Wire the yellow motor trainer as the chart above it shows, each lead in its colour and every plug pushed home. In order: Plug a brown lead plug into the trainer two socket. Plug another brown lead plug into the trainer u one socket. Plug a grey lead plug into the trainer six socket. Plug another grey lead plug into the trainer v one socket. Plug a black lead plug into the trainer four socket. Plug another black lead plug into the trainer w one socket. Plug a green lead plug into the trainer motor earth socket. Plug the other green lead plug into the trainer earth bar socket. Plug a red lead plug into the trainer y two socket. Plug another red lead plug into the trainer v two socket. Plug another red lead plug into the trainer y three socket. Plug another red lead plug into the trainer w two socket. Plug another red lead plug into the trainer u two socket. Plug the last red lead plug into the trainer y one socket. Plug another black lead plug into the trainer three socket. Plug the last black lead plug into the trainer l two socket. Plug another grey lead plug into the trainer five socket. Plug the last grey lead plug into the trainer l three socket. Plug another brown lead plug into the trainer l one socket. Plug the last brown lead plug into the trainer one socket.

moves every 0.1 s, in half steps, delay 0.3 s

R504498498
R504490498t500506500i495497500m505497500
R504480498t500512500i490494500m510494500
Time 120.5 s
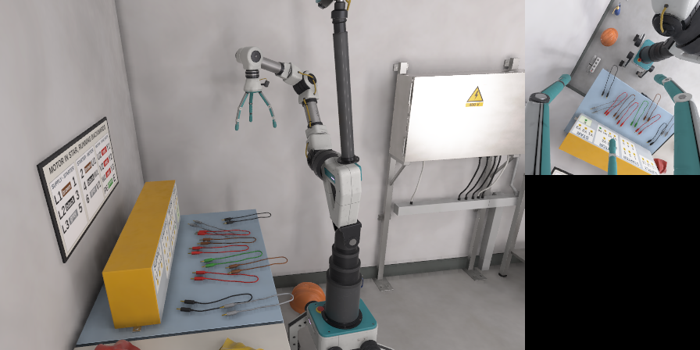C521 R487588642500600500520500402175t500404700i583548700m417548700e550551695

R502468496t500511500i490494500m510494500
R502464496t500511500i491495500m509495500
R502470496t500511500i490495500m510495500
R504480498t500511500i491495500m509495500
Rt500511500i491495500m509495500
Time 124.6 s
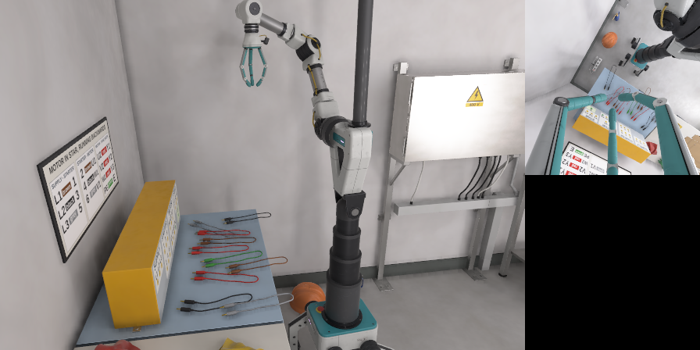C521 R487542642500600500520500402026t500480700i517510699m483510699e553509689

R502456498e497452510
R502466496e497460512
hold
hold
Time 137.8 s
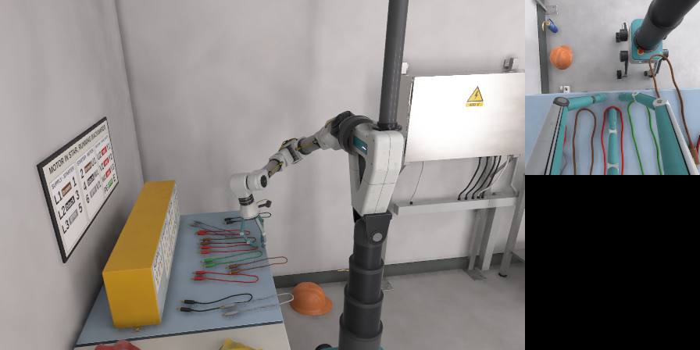C521 R493699574523597503459513409027t500480700i517510699m483511700e532620644

R586518510500500484500m501500499
R564514508503502480500m501499499
R548510505502500482500
R530506503502500486500
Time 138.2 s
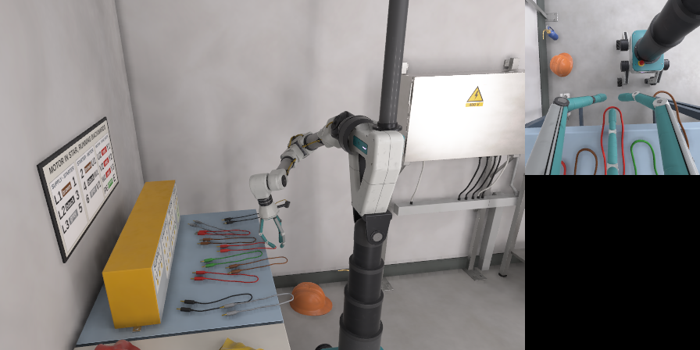C521 R513702577524597503460513409028t500480700i517510699m481511700e541617651

hold
R508500498m501500500
hold
hold
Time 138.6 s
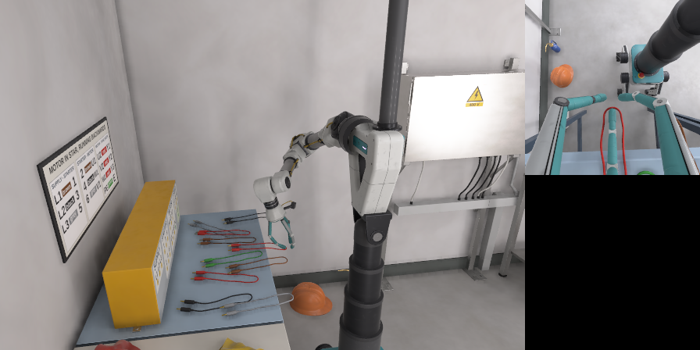C521 R522704578534594504461518410027t500480700i517510699m482510700e543617652

hold
R496480498500498502500
R488462496498494504500
R472442487498490506500
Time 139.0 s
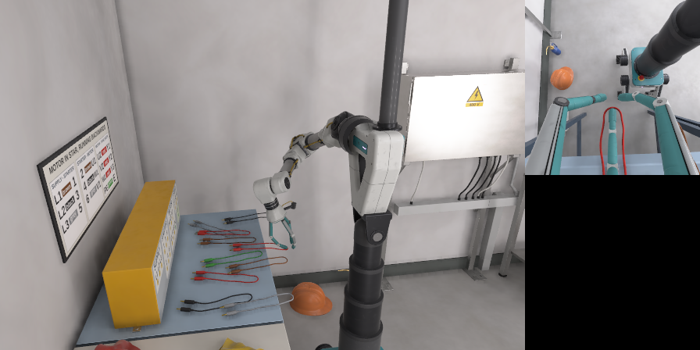C521 R523705578535593504461519410027t500480700i517510699m483510699e543617651

R459436477496488508500
R435440460494484508500
R417448448494482508500
R404460439494482510500
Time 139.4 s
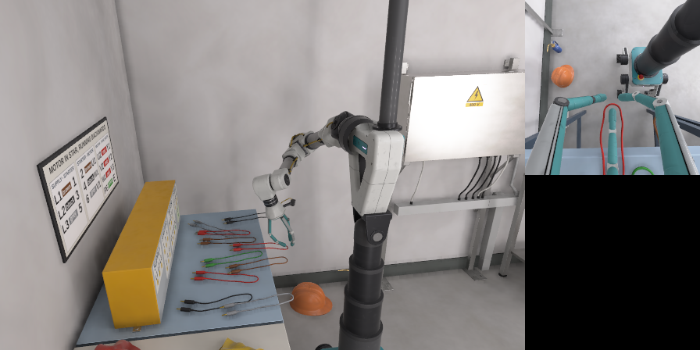C521 R521700578534594505463517409027t500480700i517510699m483510699e542616652

R402472437494482510500
R409484442494484510500
R425496448494486508500
R447508463
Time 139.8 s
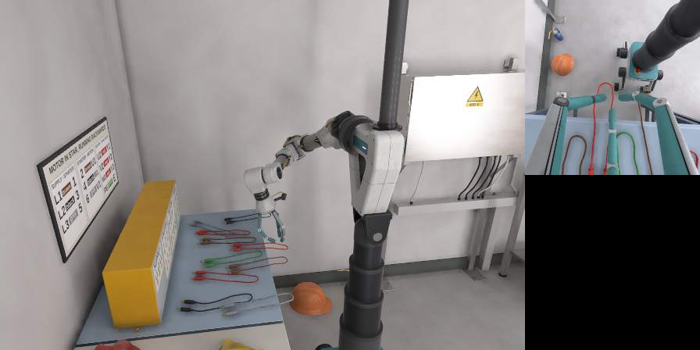C521 R508692570529596504471513405027t500480700i517510699m483510699e533618646

R467518475498494504500
R484516488
hold
hold
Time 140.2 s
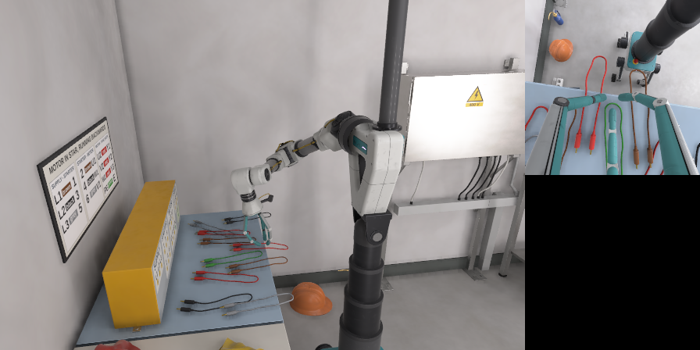C521 R494691562525597503479509403027t500480700i517510699m483510699e525623637

hold
hold
R502510500
R502520500
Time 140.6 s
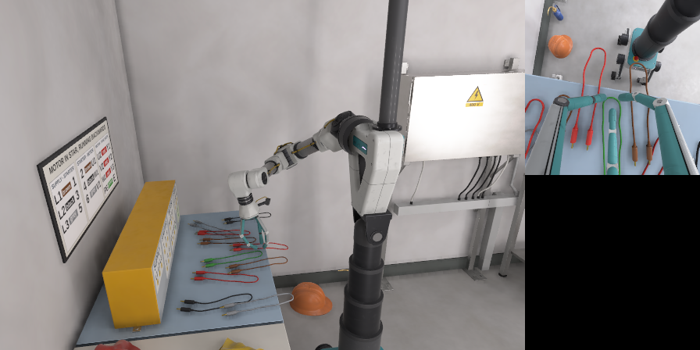C521 R492693561524597503480508402027t500480700i517510699m483510699e524624636

R504530502500500498500
R504530502
R504526500e506500504
R506520500
R512512502
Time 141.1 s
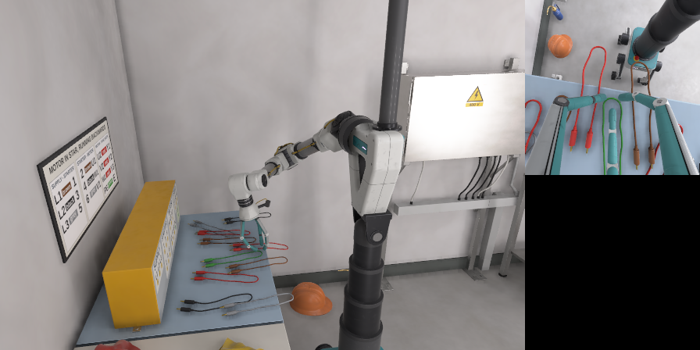C521 R492696561524597503480508402027t500480700i517510699m483510699e524625635

R520504505
R536502509
R550500511m499501501
R570502514m498501501
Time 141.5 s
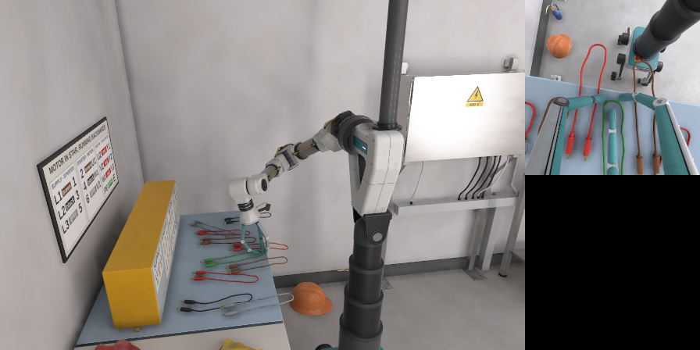C521 R492700562524597503480508402026t500480700i517510699m484510699e525626636

R586504516
R600512517
R604520517500500496500m498501501
R594520514500500490500
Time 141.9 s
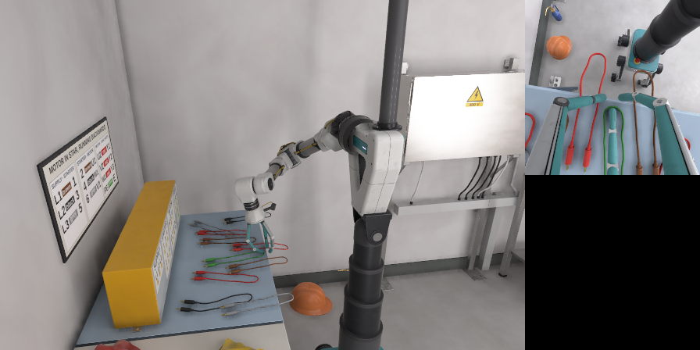C521 R499700563524597503480508402026t500480700i517510699m484509699e529624639

R578516512502500482500m501500500
R558512509503500478500
R544510507503500478500
R528506503502500486500
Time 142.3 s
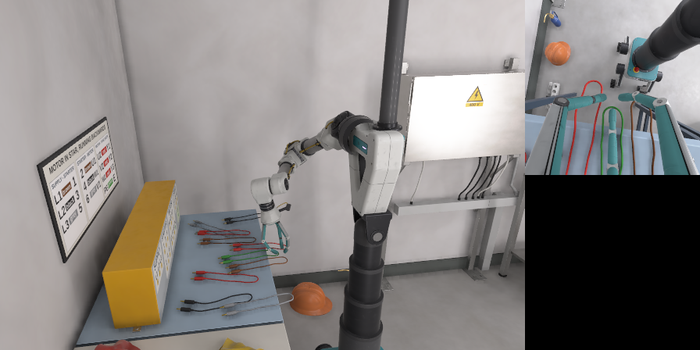C521 R514703566525597503480508402027t500480700i517510699m482510700e537623645

hold
hold
hold
hold
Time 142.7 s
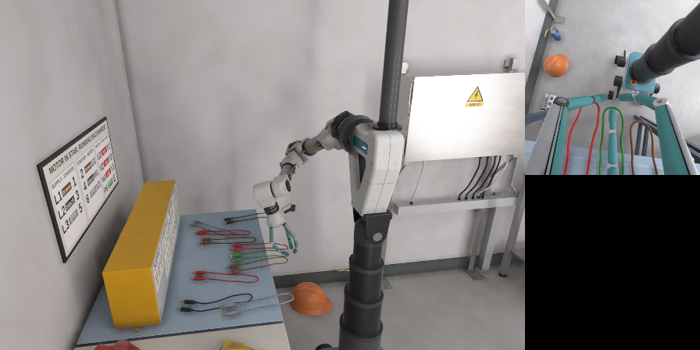C521 R523705568536593504481512402027t500480700i517510699m483510700e538624645

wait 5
R496480496500504500500
R488462492502506502500
R475442477504512504500
R463436459504514506500
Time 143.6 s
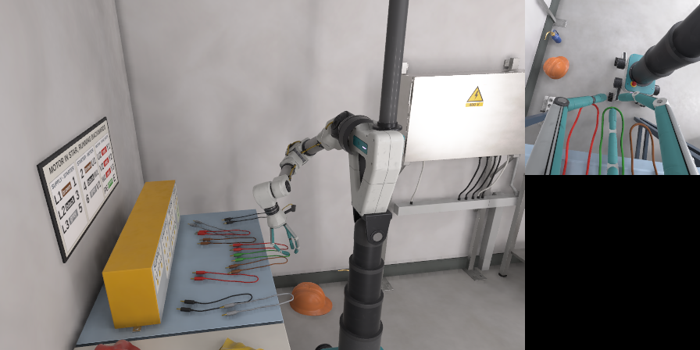C521 R524705568537593505481512402027t500480700i517510699m483510700e538624645

R448442433504518508500
R436454412506522508500e432524438
R431468396506524508500e416518424
R429478388506524510500e410510416
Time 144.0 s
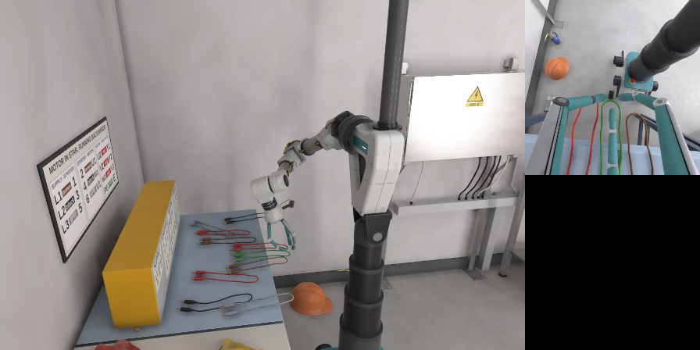C521 R520697565535593504476513404027t500480700i517510699m483510700e534623644

R431482384506522510500e406496412
R431486384506522510500e412492408
R431488386508522510500e412478406
R433490388508522508500e422482406
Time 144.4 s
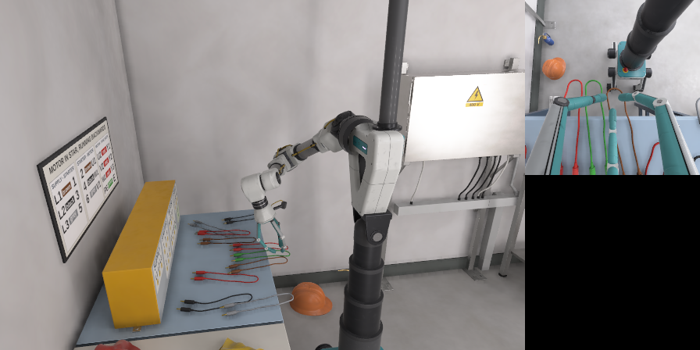C521 R509692550531595502463514408027t500480700i517510699m483510700e521627632

R439496400506522508500e440490410
R448502413504518506500
R464512437502512506500
R477520459
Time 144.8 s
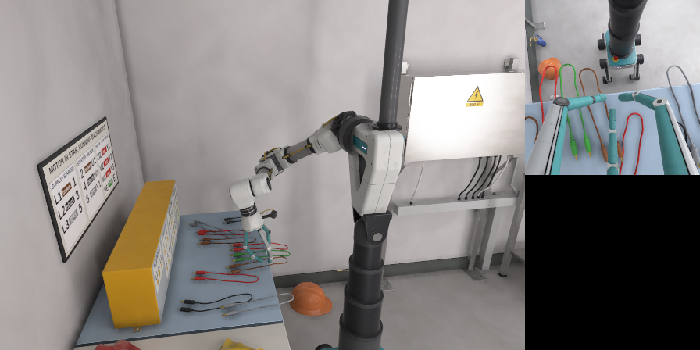C521 R496690531527596503451516414027t500480700i517510699m483510700e506625615

R491518480
R498510492500502502500
hold
hold
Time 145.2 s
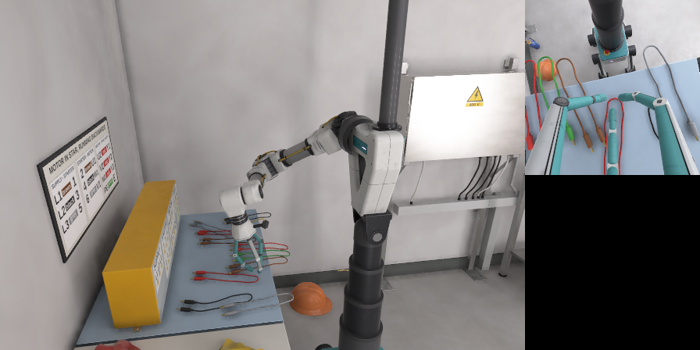C521 R489692519525597503444517419027t500480700i517510699m483510700e500625604

hold
R504508500
R506520500
R508528500
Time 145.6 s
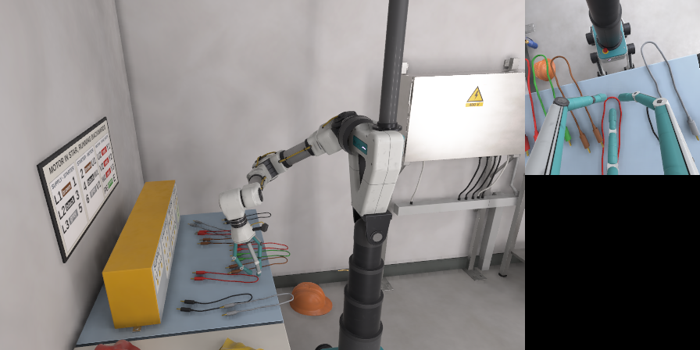C521 R488693518524597503443516419027t500480700i517510699m483510700e501626603

R508530500
R506526500
R506520498
R512512496
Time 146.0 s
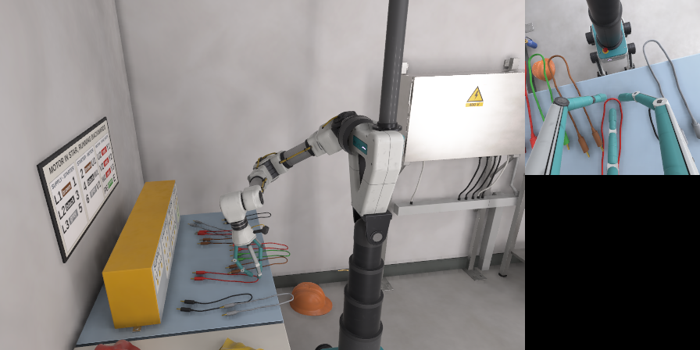C521 R489696519524597503444516419027t500480700i517510699m483510700e501627603

R522504495
R536502487m499500500
R551502477
R567500464
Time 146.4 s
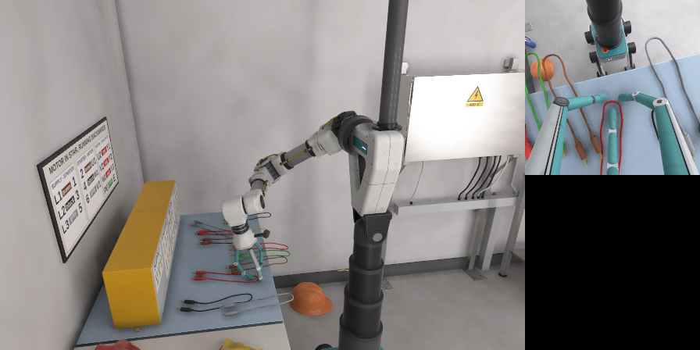C521 R490700519524597503443516419026t500480700i517510699m484510699e502629603

R581500456
R595500460m499502501
R605502471
R612510483
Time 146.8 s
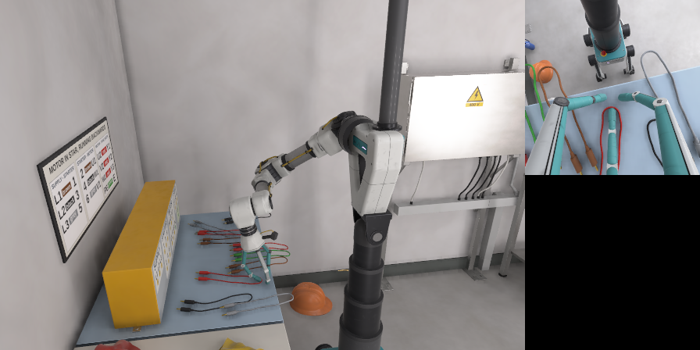C521 R497700515524597503443516419026t500480700i517510699m483509699e503631602

R612518493m498502502
R604522499m499501501
R588518500500500498500m501500500
R570516500502500496500m501499499
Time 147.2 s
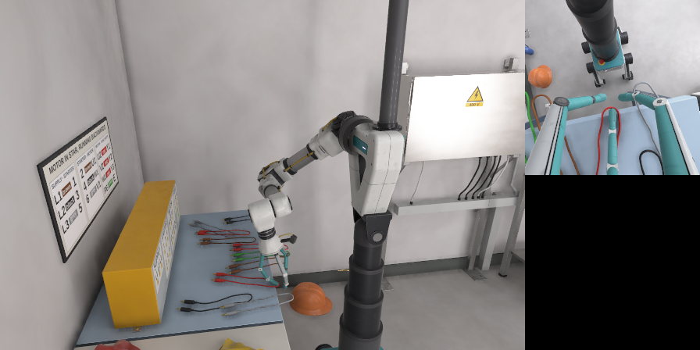C521 R514701510523597503443516419027t500480700i517510699m482510700e506636599

R552512499502500494500m501499499
R532506499500500494500
R518502498500500496500
hold
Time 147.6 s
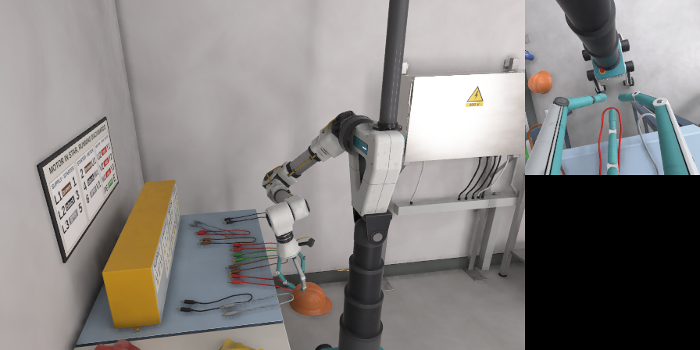C521 R528704511525597503444517419027t500480700i517510699m482510700e511641599

hold
hold
hold
R494480500500496502500e486486504
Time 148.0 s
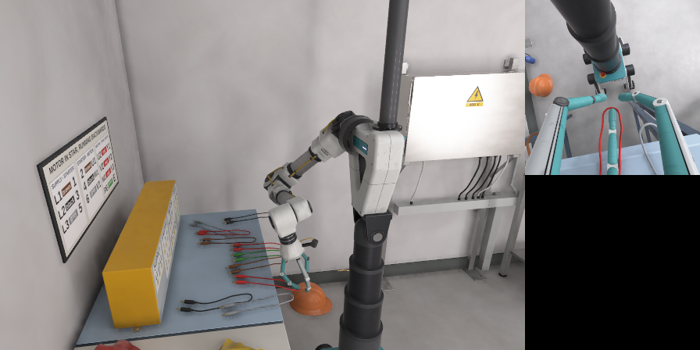C521 R531705511527596503444518419027t500480700i517510699m483510699e512643599

R486460504500494502500
R466444513500488504500e464454515
R447440529500486506500e451428529
R425448546500482506500e455418547
R408460562498480508500e470422561
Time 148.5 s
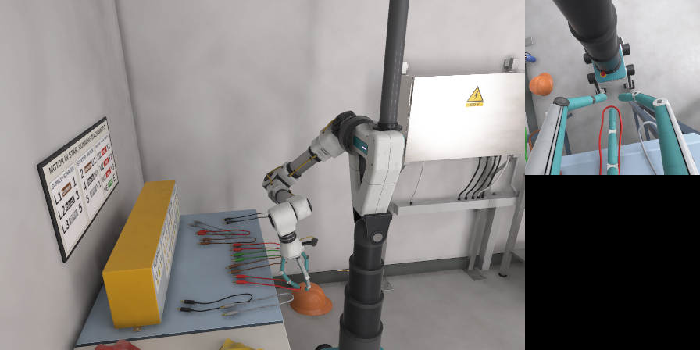C521 R530702511526596504445518418027t500480700i517510699m483510699e510641599

R396474569498478508500
R392482575498478508500
R392488577498478508500
R390490577498478508500
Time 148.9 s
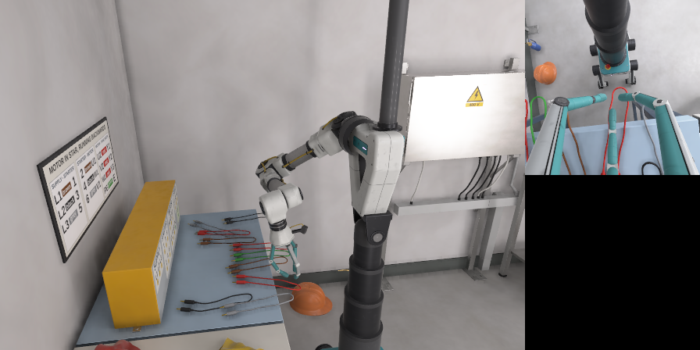C521 R519694517522597505452516413027t500480700i517510699m483510699e504630605

R390492577498478510500
R390492577498478510500
R390494579498478510500
R390492579496478508500
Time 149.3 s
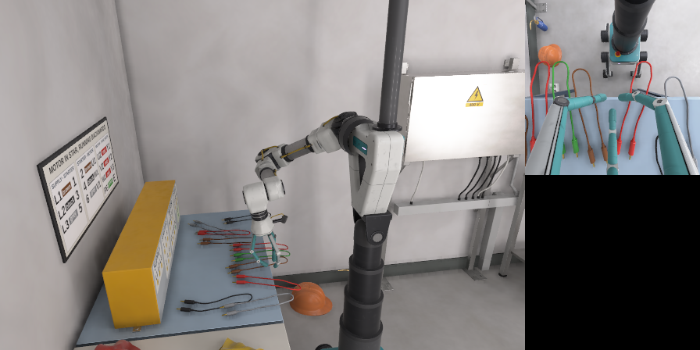C521 R500692530518598506463512408027t500480700i517510699m483510699e504621616

R390492579496478508500
R392492579496478508500
R392492579496478510500
R390492577496478510500
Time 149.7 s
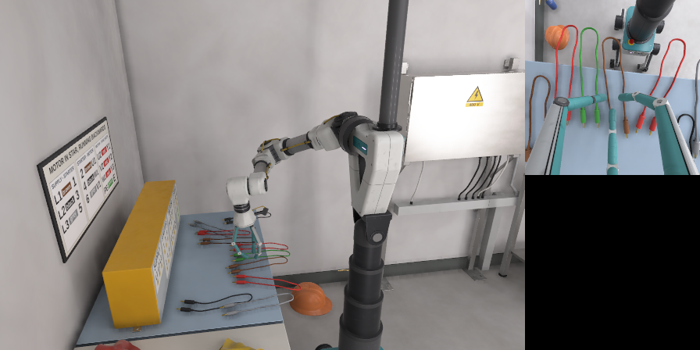C521 R481691544512599506474509404027t500480700i517510699m483510699e506614624

R390492579496478510500
R390492579496478508500
R392492579496478508500
R394494577496480508500
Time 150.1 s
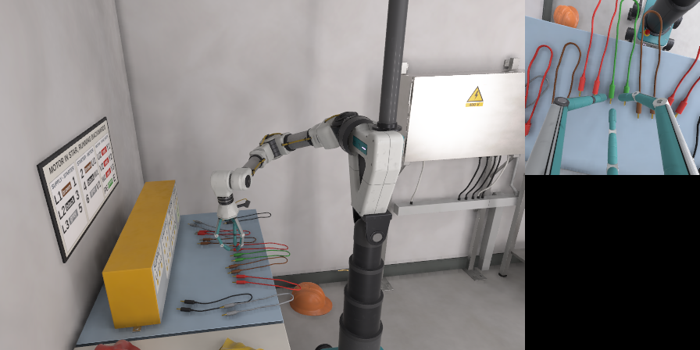C521 R463690557507600504486505401027t500480700i517510699m483510699e508610630

R406500568496482508500
R418506558496484506500
R443514541498488506500
R463520525
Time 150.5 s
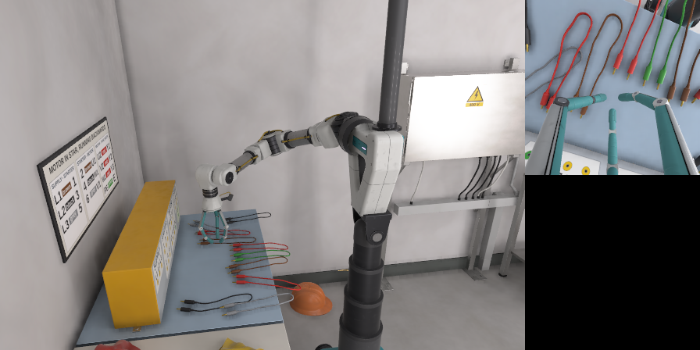C521 R444690570503600502498502400027t500480700i517510699m483510699e508607631

R484518512
hold
hold
hold
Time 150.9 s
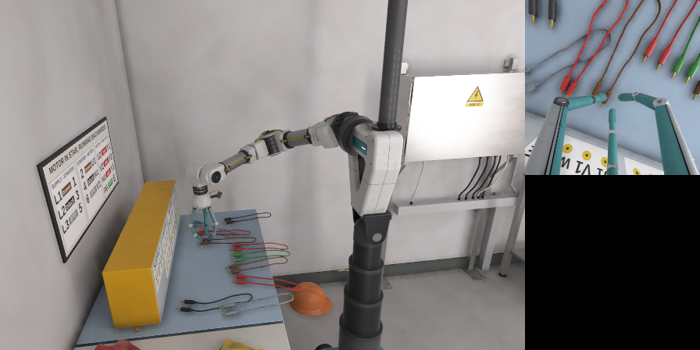C521 R433692578501600500506500400027t500480700i517510699m483510699e507606630

hold
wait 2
R504496498
hold
hold
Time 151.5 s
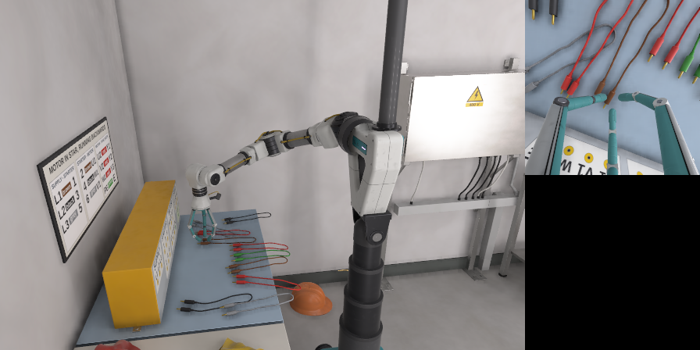C521 R432694579500600501506501400027t500480700i517510699m483510699e507607630

R502496498
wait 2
R502508498
R500518500498498500500
R500530500
R500534500
R502530498
R502522498
